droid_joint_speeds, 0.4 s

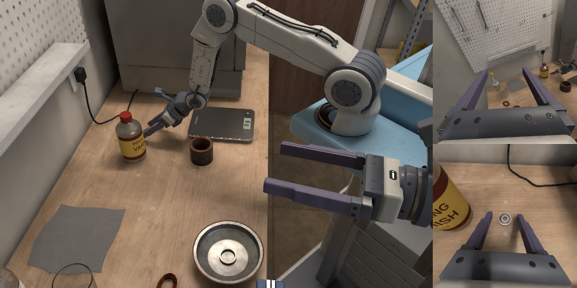R joints 72 69 99 155 37 7, 522 -723 20, 46 -59 -67, -79 -62 0, 56. L joints -9 5 145 124 68 15, 638 -62 446, 50 -86 -7, -86 -49 -17, 80. Torso joints 854. Camera 901 136 775, -46 -58 -67, -78 62 -1

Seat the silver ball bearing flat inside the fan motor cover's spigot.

[0.01, 0.00, 0.00, -0.01, 0.00, 0.00, 1.00, 0.00, 0.00, 0.00, 0.00, 0.00, 0.00, 0.00, 0.000]
